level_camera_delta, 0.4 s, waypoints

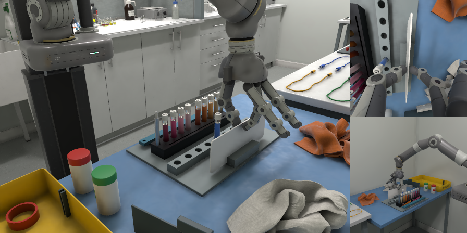R 162 325 656, 7 100 -6, 71 -9 -70, 5, tips 0 -16 176, 30 124 158, 0 12 178, -30 124 158. Camera 435, -1 42 91, 100 2 0

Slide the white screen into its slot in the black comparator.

R500485500500500500495t500505499i500500500m500493498r500500500
